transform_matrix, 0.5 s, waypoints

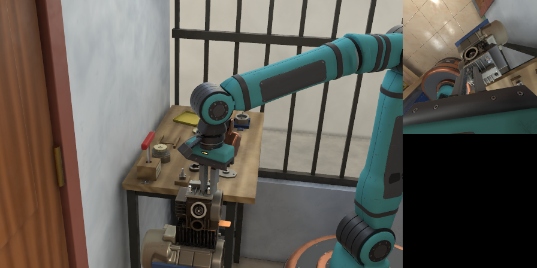R 564 180 120, 0 0 -100, 86 -51 0, 16. Base. Camera 590 1138 712, 0 -91 -42, -100 -1 3
matrix: 0.511 0.860 -0.001 0.564 0.860 -0.511 0.000 0.180 -0.001 -0.001 -1.000 0.120; gripper: 0.016
base: 0.000 0.000 0.000

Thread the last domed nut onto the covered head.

matrix: 0.319 0.948 -0.003 0.566 0.948 -0.319 -0.001 0.096 -0.002 -0.002 -1.000 0.170
